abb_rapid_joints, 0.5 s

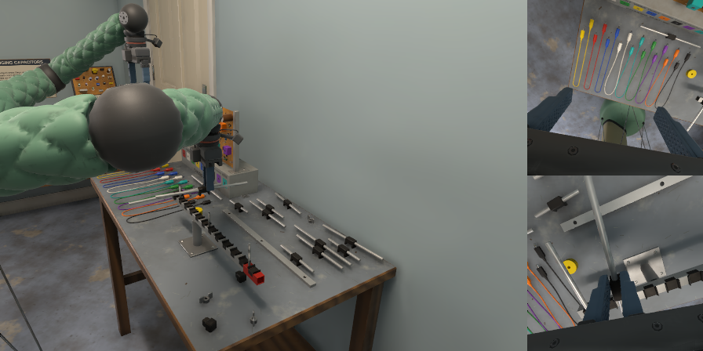R joints 104 14 -102 98 -78 79 -113, 703 152 148, 1 0 -100, 25 -97 0, 15. L joints 129 88 -97 123 109 -116 67, 491 535 368, 0 0 -100, 47 -88 0, 110. Torso joints 552. Camera 674 -834 577, 17 91 -38, 98 -17 3
T_ROB_R: MoveAbsJ [104.4,13.7,-102.4,98.4,-78.0,79.1,-112.5], vmax, fine, tool0;
T_ROB_R: g_MoveTo 14.8;
T_ROB_L: MoveAbsJ [129.5,88.1,-97.2,122.8,109.3,-115.9,66.7], vmax, fine, tool0;
T_ROB_L: g_MoveTo 110.0;
Set_torso [551.7];

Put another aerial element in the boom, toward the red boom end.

T_ROB_R: MoveAbsJ [103.8,13.4,-101.5,104.9,-79.4,78.4,-114.1], vmax, fine, tool0;
T_ROB_R: g_MoveTo 0.0;
T_ROB_L: MoveAbsJ [129.5,88.0,-97.2,122.7,109.3,-115.9,66.7], vmax, fine, tool0;
